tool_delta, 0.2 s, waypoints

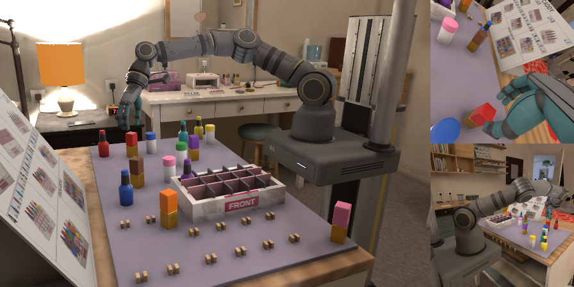R -237 268 963, 0 100 0, -39 0 -92, 39, tips 13 13 104, 18 65 105, 4 65 105. Base. Camera 377, 1 32 95, 100 -2 0

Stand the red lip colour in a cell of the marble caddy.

R499501520500500500501t500500500i500500499m500500500 B500500500
